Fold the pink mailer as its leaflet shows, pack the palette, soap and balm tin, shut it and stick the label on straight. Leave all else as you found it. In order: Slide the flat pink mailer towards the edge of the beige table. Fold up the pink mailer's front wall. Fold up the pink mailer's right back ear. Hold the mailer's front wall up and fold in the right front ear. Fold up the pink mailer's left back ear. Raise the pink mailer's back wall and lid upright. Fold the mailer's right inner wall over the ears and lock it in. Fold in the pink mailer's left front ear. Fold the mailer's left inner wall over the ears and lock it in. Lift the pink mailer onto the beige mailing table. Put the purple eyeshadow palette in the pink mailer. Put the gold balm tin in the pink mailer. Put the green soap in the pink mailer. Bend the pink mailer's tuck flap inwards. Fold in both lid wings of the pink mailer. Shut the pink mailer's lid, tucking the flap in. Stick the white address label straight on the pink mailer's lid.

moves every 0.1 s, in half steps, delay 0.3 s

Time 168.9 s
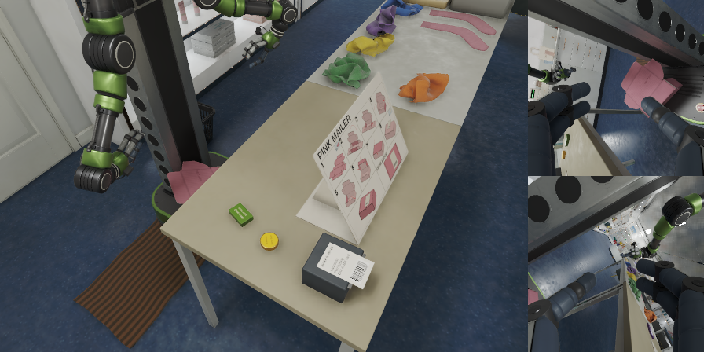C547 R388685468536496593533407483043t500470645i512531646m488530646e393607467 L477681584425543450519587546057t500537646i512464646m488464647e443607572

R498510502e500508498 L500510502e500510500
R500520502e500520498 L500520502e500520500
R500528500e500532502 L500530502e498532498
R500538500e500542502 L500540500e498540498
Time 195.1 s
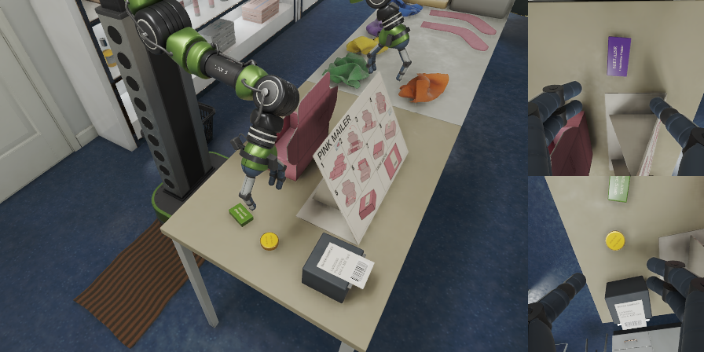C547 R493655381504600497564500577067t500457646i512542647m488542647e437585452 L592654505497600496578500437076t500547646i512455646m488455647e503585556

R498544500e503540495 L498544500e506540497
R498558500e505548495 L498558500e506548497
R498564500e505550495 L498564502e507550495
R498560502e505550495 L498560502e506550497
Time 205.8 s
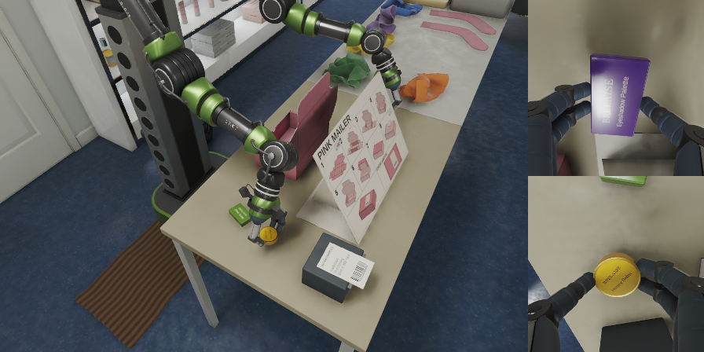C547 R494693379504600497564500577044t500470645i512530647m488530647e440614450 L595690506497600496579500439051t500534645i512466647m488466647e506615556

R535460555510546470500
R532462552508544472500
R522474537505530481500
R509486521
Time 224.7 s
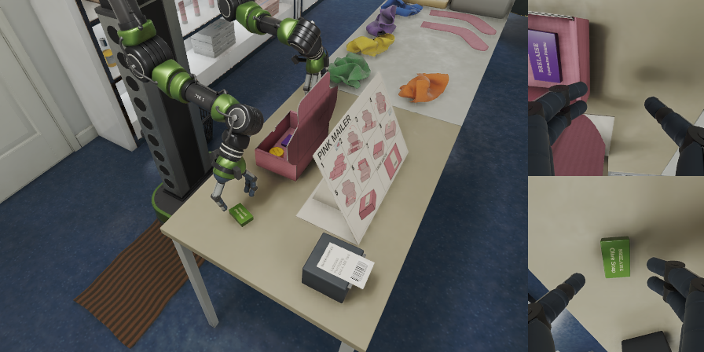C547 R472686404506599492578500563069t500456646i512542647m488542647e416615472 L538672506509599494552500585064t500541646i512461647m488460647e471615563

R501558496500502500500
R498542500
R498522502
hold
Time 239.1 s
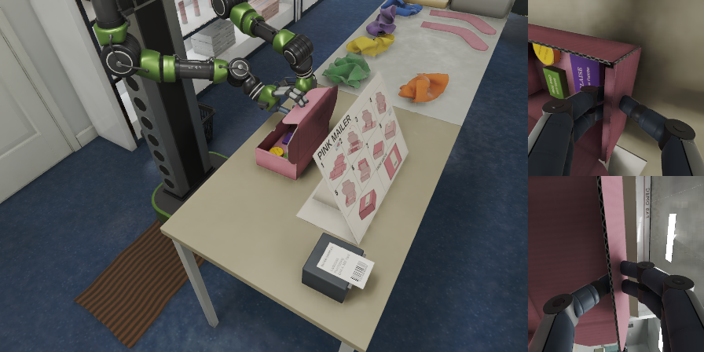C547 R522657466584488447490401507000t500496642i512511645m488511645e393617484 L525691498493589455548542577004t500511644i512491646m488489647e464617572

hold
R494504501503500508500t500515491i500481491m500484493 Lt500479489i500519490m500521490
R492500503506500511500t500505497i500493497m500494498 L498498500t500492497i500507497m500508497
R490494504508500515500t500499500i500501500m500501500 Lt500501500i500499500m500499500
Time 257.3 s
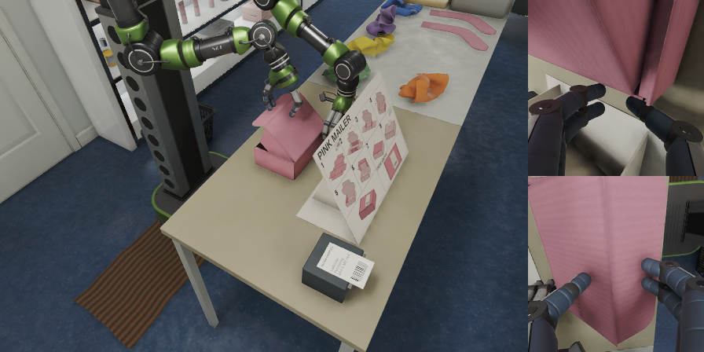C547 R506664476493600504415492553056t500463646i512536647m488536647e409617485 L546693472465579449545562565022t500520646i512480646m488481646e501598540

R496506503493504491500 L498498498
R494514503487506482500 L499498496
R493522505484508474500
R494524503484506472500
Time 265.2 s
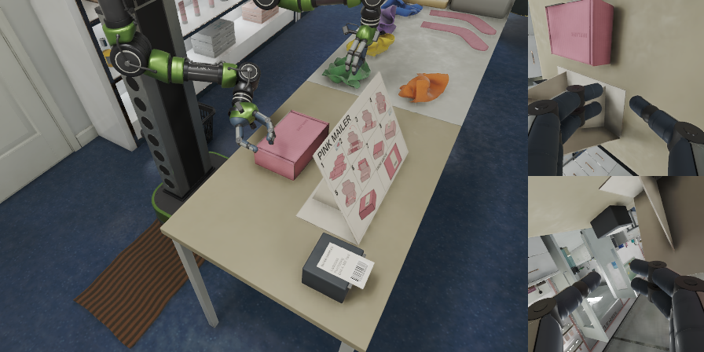C547 R491663434542522412587462532032t500475646i512524647m488524647e399617485 L569659520465579449545562565030t500524646i512477647m488477647e499607564

R488484449496570448500
R488484449494570448500
R488484449494572450500
R490482449494572450500
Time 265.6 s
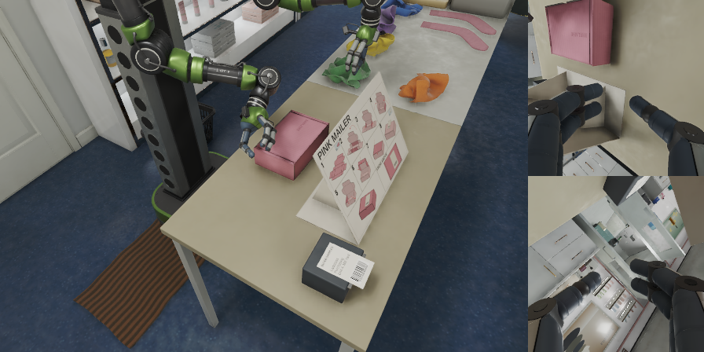C547 R489661426507512401578437498032t500475646i512524647m488524647e414616485 L570659520465579449544562565030t500524646i512477647m488477647e499607565

R490482447494572450500
R490482447492572451500
R489484445493574453500
R489482445493574453500
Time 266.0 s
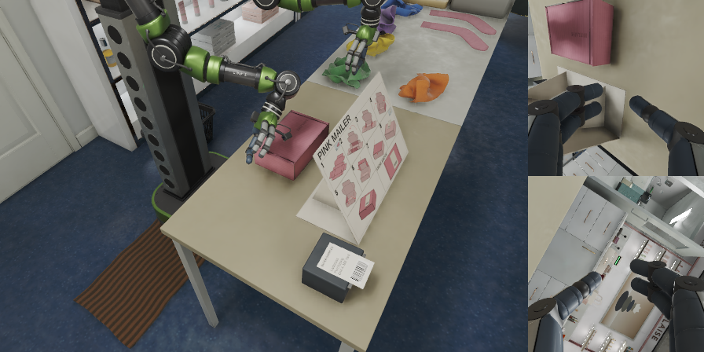C547 R486658417469512406549417473032t500475646i512524647m488524647e429612480 L569659520465579449544562565030t500524646i512477647m488477647e499607565

R489482445493574453500
R490482447493574453500
R490482447493574455500
R491482445493574455500
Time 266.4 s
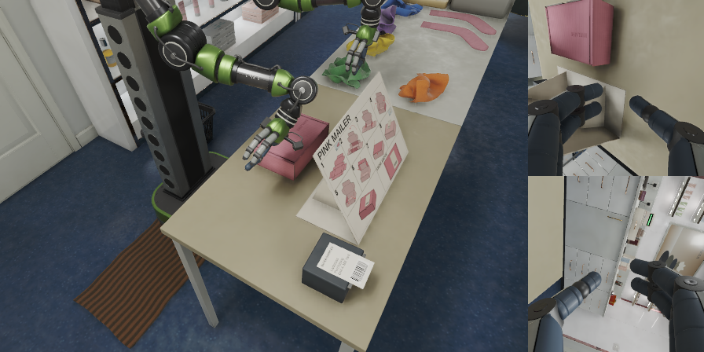C547 R484656407433523429505407465032t500475646i512524647m488524647e443605469 L569659520465579449544562565030t500524646i512477647m488477647e499607565

R491482445491574455500
R493482444491576457500
R493482444491576457500
R493482444493576457500
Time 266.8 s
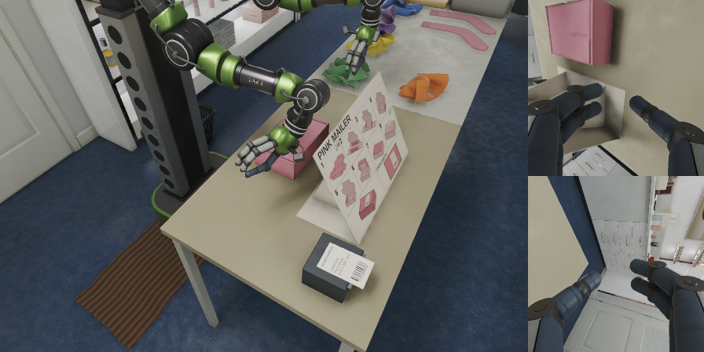C547 R482654400418539457471408473032t500475646i512524647m488524647e447601461 L569659520465579449544562565030t500524646i512477647m488477647e499607565

R494484446493576457500
R494482446494576458500
R494482446492576459500
R494482448492578461500
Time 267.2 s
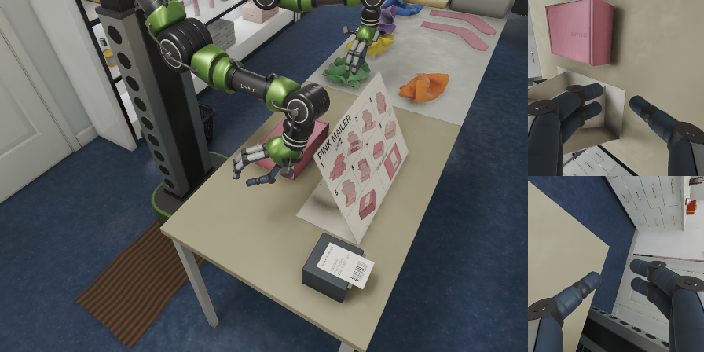C547 R482651391419559492441419497032t500475646i512524647m488524647e448595449 L569659520465579449544562565030t500524646i512477647m488477647e499607565

R495484452494574462500
R495488466496552474500
R496494484498526486500
R498498498
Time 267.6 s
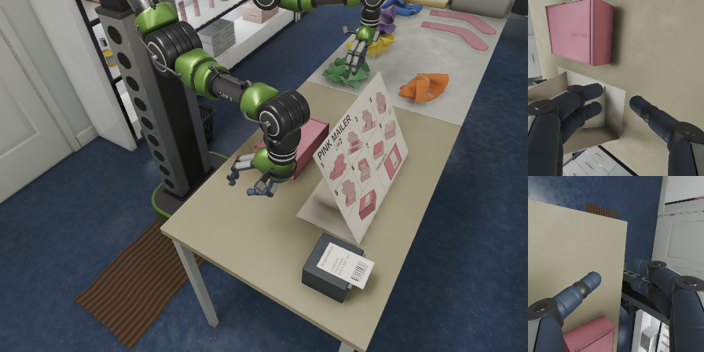C547 R482649383439576522430435531032t500475646i512524647m488524647e444592439 L569659520465579449545562565030t500524646i512477647m488477647e499607565

hold
hold
hold
hold
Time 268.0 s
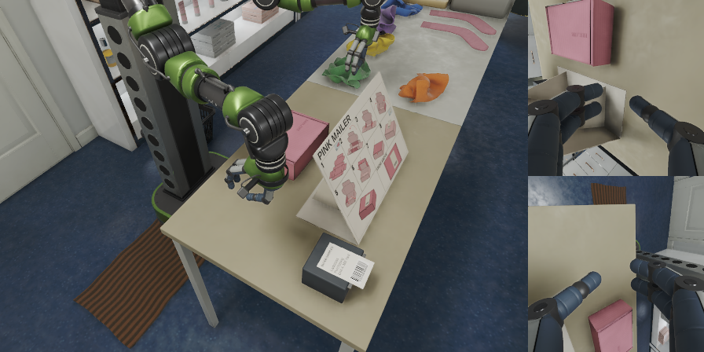C547 R481648379451581531431442543032t500475646i512524647m488524647e441592436 L569659520465579449545562565030t500524646i512477647m488477647e499607565

hold
hold
R499498504
hold
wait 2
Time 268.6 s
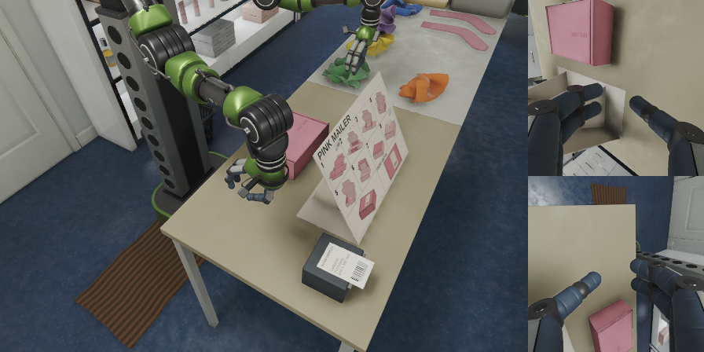C547 R482648379451581531431442543032t500475646i512524647m488524647e441592436 L569659520465579449545562565030t500524646i512477647m488477647e499607565

hold
B502500500
B507500500
R498498500 B515500499
B523500499
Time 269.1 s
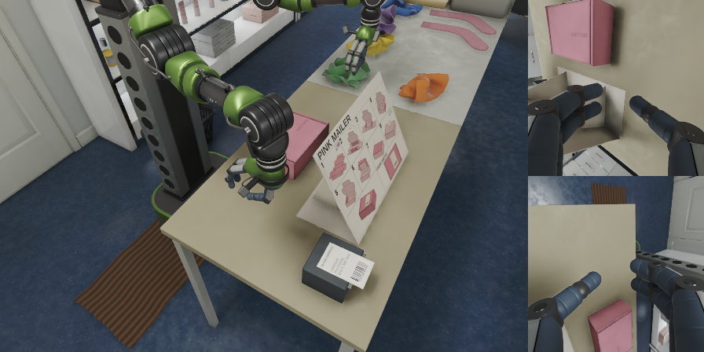C547 R482648380451581531431442543032t500475646i512524647m488524647e441592436 L569659520465579449545562565030t500524646i512477647m488477647e499607565

B531501499
B538501499
B544501498
B549500498
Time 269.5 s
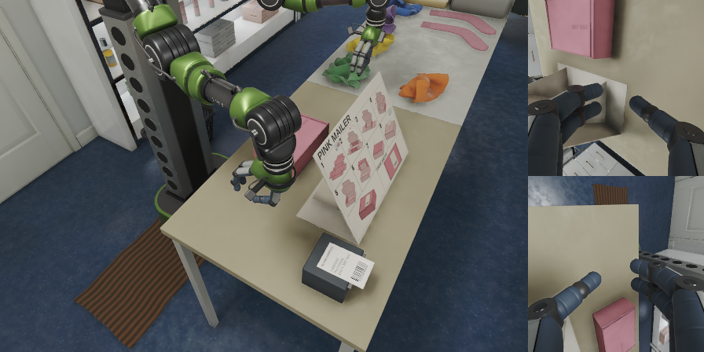C547 R488648375451581531431442543032t500475646i512524647m488524647e448592431 L576658515465579449545562565030t500524646i512477647m488477647e507607560

B552500498
B554500498
B554501498
B554501498
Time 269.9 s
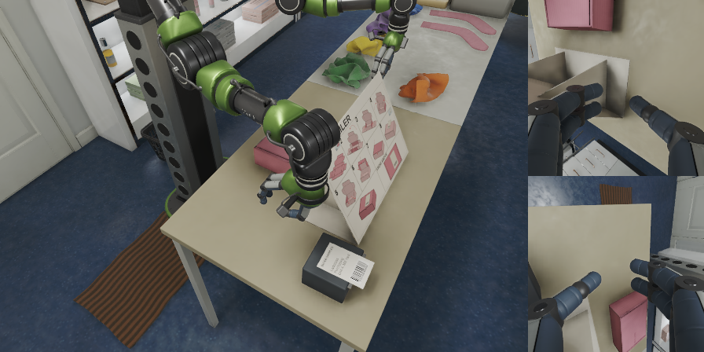C547 R502648366451581531431442544032t500475646i512524647m488524647e459592424 L591659505464579449545562564030t500524646i512477647m488477647e519607552

B552501498
B550501498
B545501498
B540500498
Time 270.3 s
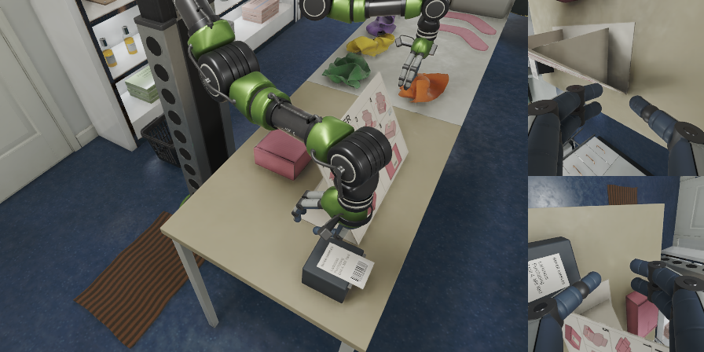C547 R522649352451581532432442544032t500475646i512524647m488524647e482592409 L612659491464579450545562564030t500524646i512477647m488477647e542607537

B534500499
B527500499
B519500499
B510500499
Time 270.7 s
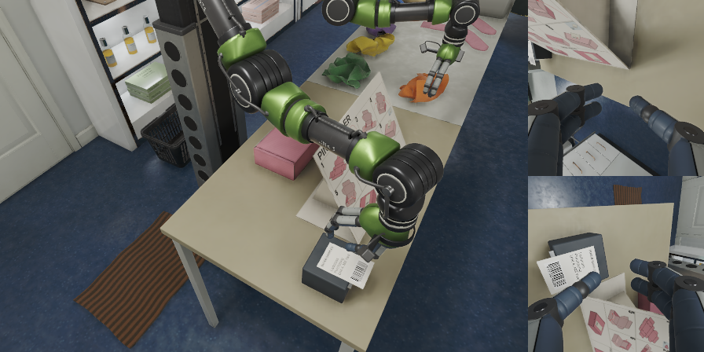C547 R534649343451581532432442544032t500475646i512524647m488524647e493593402 L625659482464579450546562564030t500524646i512477647m488477647e553607529

hold
hold
hold
hold
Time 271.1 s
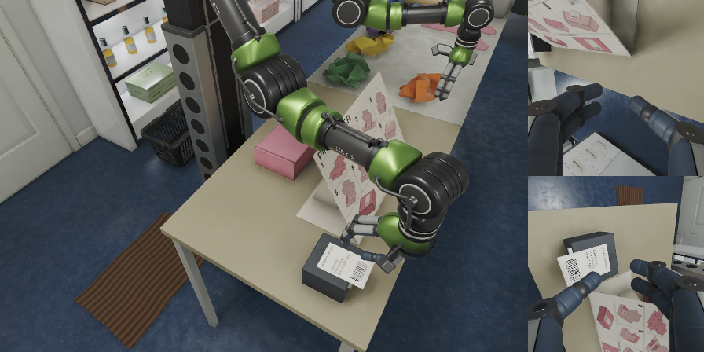C547 R540649339451581532432442544032t500475646i512524647m488524647e499593397 L630659478463579450546562564030t500524646i512477647m488477647e560607524

hold
hold
hold
hold
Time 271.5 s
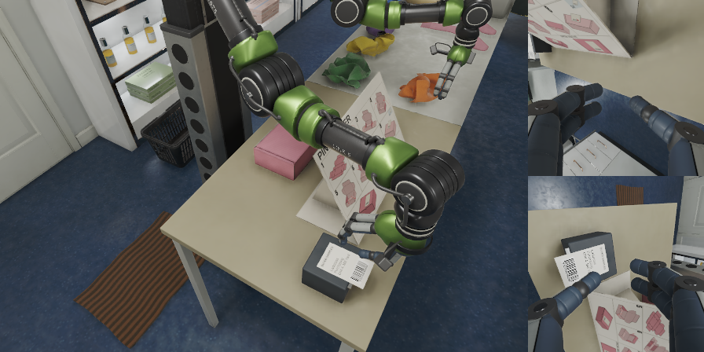C547 R539648340451581532432442545032t500475646i512524647m488524647e499592397 L630658478464579450546562564030t500524646i512477647m488477647e560607524

hold
hold
hold
hold
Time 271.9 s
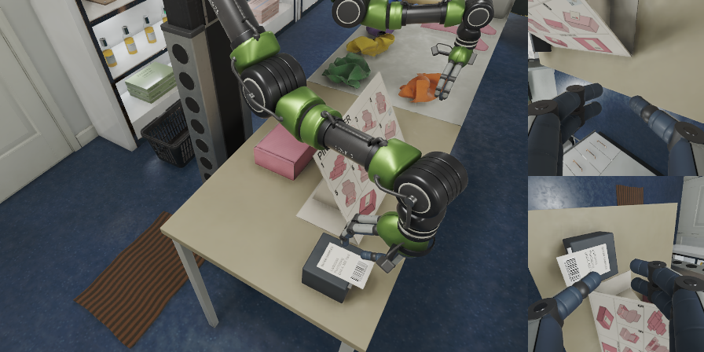C547 R539648340451581532432442545032t500475646i512524647m488524647e500592397 L630659478464579450546562564030t500524646i512477647m488477647e561607524

hold
R498506502e504504497 L498506502e504506497
R498520502e504520497 L498520502e504520497
R496540503e504536497 L496540503e504538497
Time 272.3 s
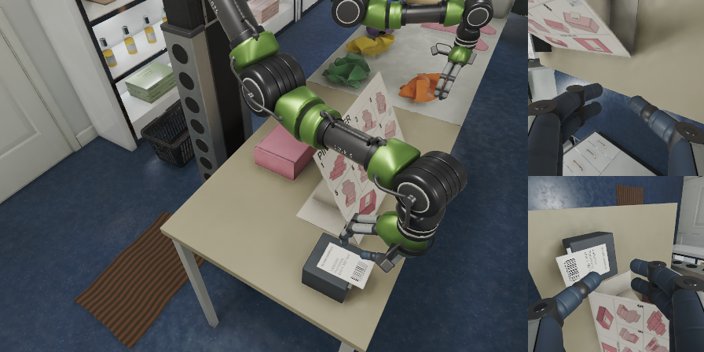C547 R539648340451581532432442545032t500475646i512524647m488524647e500592397 L630659478464579450546562564030t500524646i512477647m488477647e561607524

R498556502e504546497 L498556500e504548497
R498562502e504550497 L498562500e504552497
R498560502e504550497 L500560500e504552497
R498556502e504550497 L498556502e504552499
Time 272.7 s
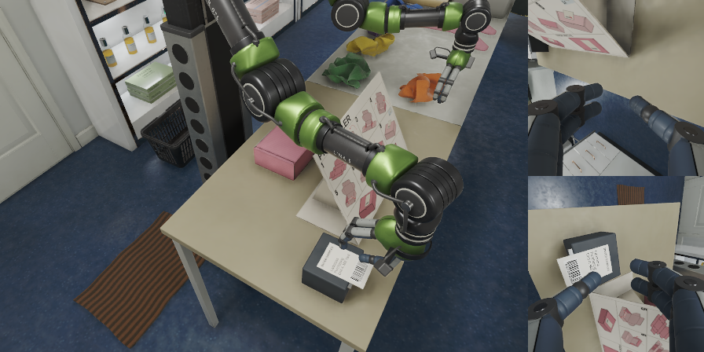C547 R539653340451581532432442545032t500475646i512524647m488524647e500595397 L630663478464579450546562564030t500524646i512477647m488477647e561610524

R498550502e504550497 L498552502e504552499
R498548502e504550497 L498548502e504552499
R498538500e504550497 L498538502e504552497
L498522500
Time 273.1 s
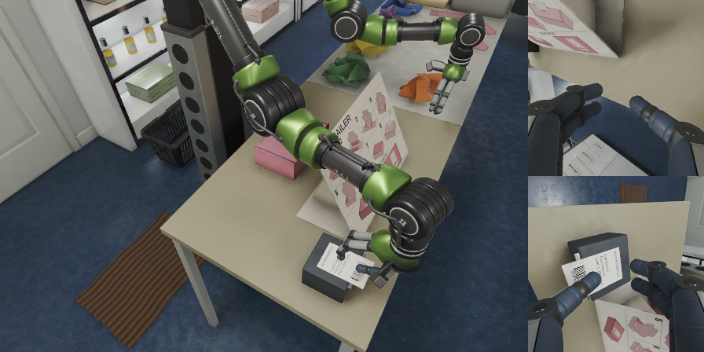C547 R539663340451581532432442544032t500475646i512524647m488524647e500604397 L630674478463579450546562564030t500524646i512477647m488477647e561619524

R498508500
L498500500
L498500502
hold
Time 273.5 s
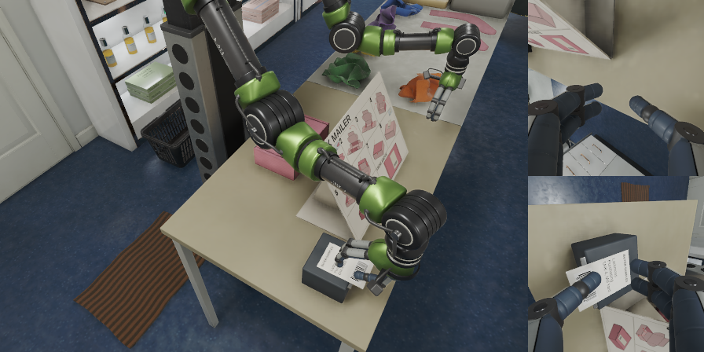C547 R539670340451581532432442544032t500475646i512524647m488524647e500613397 L630680478464579450546562564030t500524646i512477647m488477647e560628524

hold
R513502508500500498500
R526506514498498498500
R539512518497498496500
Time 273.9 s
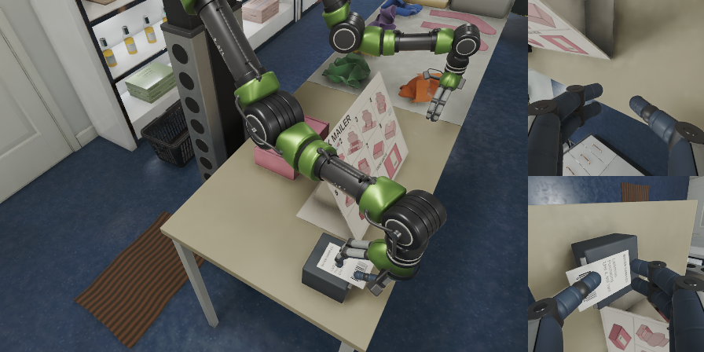C547 R539670340451581532432442545032t500475646i512524647m488524647e500613397 L630680478464579450546562564030t500524646i512477647m488477647e561628524

R542516520
R541526518
R535532515500498500500
R522528511
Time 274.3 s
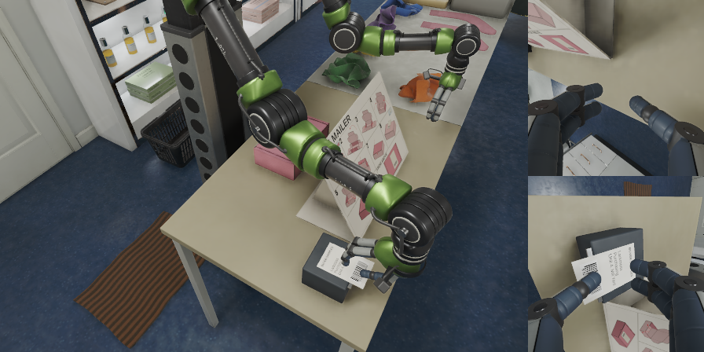C547 R544671342452582531431443544032t500475646i512524647m488524647e501613398 L630680478464579450546562564030t500524646i512477647m488477647e561628524

R509514505500500500500
hold
hold
hold
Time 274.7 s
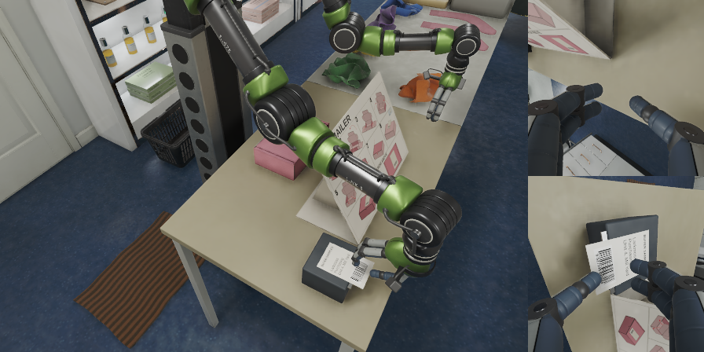C547 R550676344451582530431443544032t500475646i512524647m488524647e505610398 L630680478464579450546562564030t500524646i512477647m488477647e561628524

R502510502500498500500
R505522503
R509532505
R507534505500498500500
R503534506
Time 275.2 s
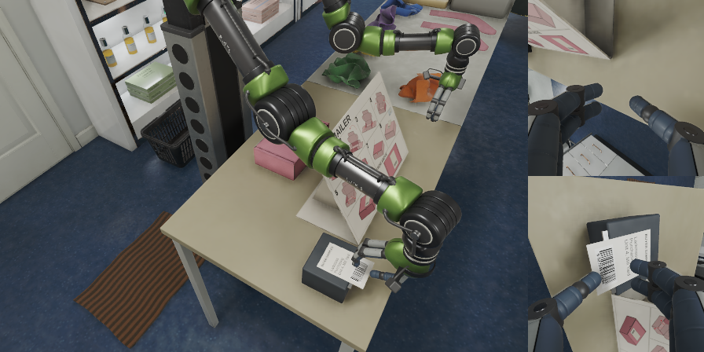C547 R550677344452582531431443544032t500475646i512524647m488524647e505610397 L630680478464579450546562564030t500524646i512477647m488477647e560628524

R499532508
R493522509500498498500
R487514510
R482506513
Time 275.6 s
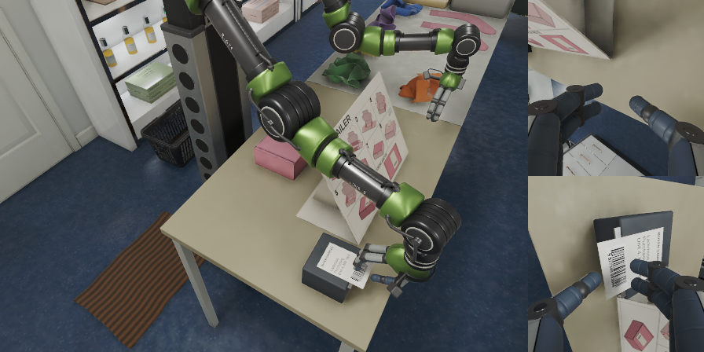C547 R551683344451582530431442543032t500475646i512524647m488524647e508607396 L630680478464579450546562564030t500524646i512477647m488477647e560628524

R480500513
R483498511
hold
hold
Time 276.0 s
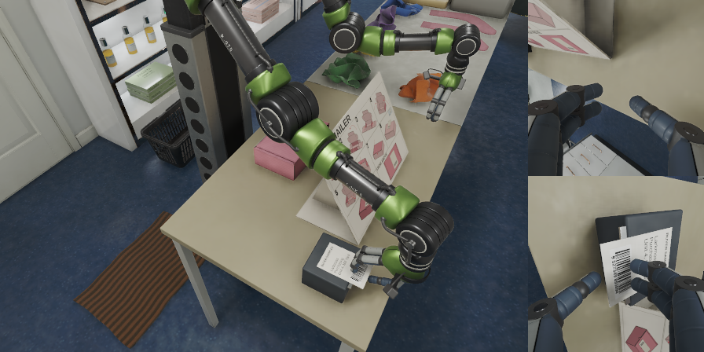C547 R550686345451582530430443542032t500475646i512524647m488524647e506609397 L630680478464579450546562564030t500524646i512477647m488477647e560628524

hold
R500498500t500505500i500495500m500495500
Rt500506500i500494500
R502496500t500506500m500495500
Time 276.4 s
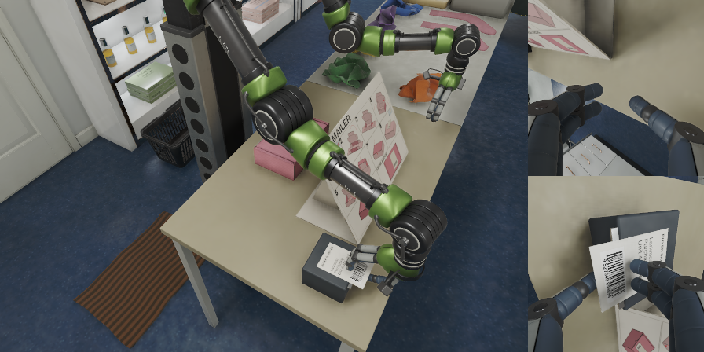C547 R548686347451582530430443542032t500475646i512524647m488524647e504612399 L630680478464579450546562564030t500524646i512477647m488477647e561628524

R502496500t500506500i500494500m500494500
R504496499t500506500i500494500m500495500
R504496499t500506500i500494500m500494500
R502496500t500506500i500499500m500494500
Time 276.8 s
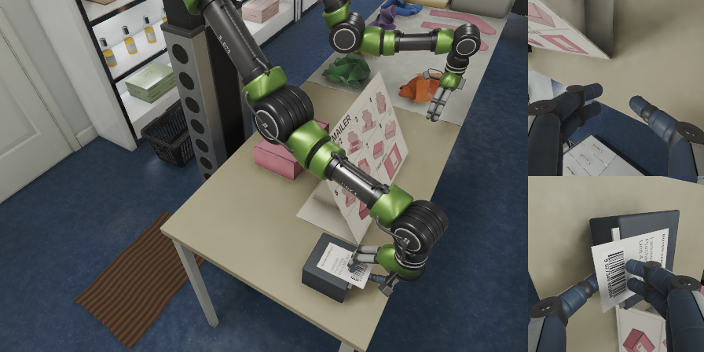C547 R548686346451582530430443542021t500481646i512518647m488519647e505611399 L630680478464579450546562564030t500524646i512477647m488477647e561628524

R502498498t500506500i500500499m500499500
R502498498t500506500
R502498498t500506500
R500496500t500506497i500494498m500492497
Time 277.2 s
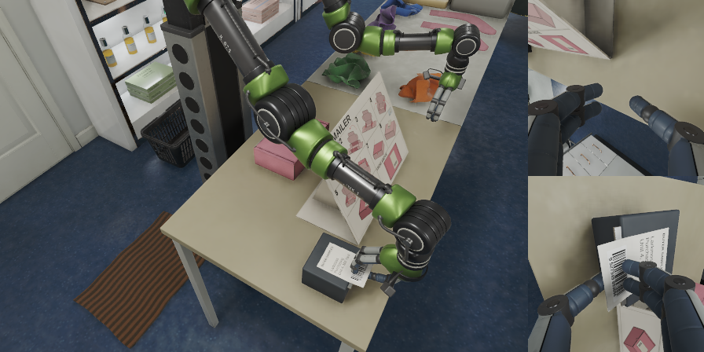C547 R549685346451582530430443542011t500487646i512515647m488515648e505610398 L630680478464579450546562564030t500524646i512477647m488477647e560628524

R498494502
R496494503t500504497i500493498m500491497
Ri500494499m500492498
R498494500t500503499
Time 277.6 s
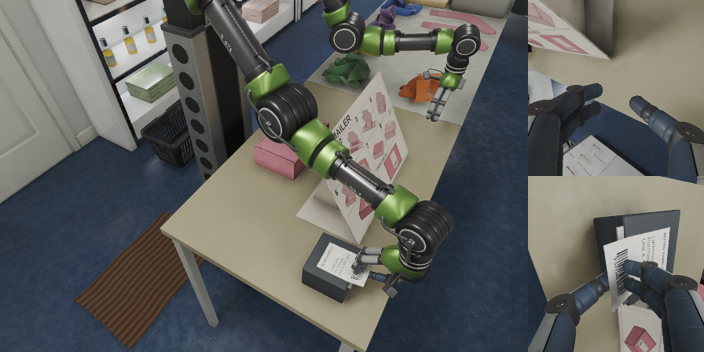C547 R550685346451582530430443542004t500494644i512515646m488515647e506609398 L630680478464579450546562564030t500524646i512477647m488477647e561628524

R498494500t500504499i500494499m500493498
R498494502t500505498i500494498m500492498
R496494503t500506497i500493497m500492497
Rt500506497i500492497m500491497
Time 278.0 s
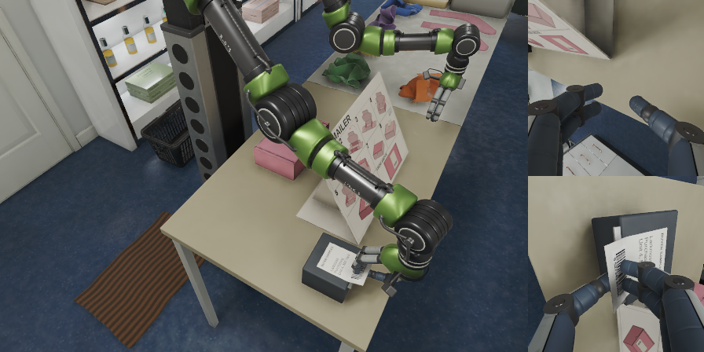C547 R549684346451582530430443542001t500494644i512513647m488513647e506610398 L630680478464579450546562564030t500524646i512477647m488477647e561628524

Rt500507497i500492497m500491496
Ri500491497m500490496
R500498500t500508497
Rt500508496i500490496m500489496
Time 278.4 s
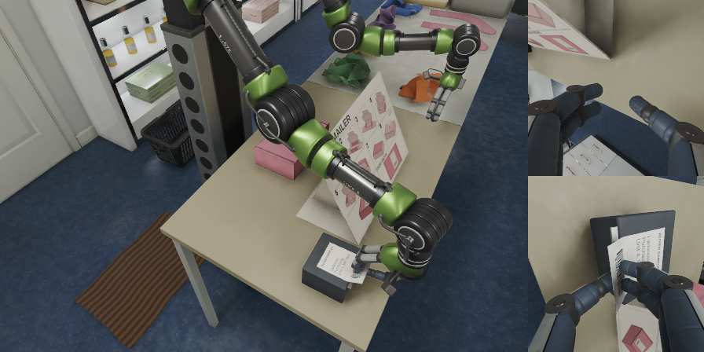C547 R549684346451582530430443542000t500496644i512512646m488512647e505611398 L630680478464579450546562564030t500524646i512477647m488477647e561628524

Rt500509496i500489496m500488496
Rt500509495i500488495m500487495
R498494500t500510495
R496488503t500511494i500487494m500486494
R496484503m500485494
R496480503t500512494i500486494m500485493
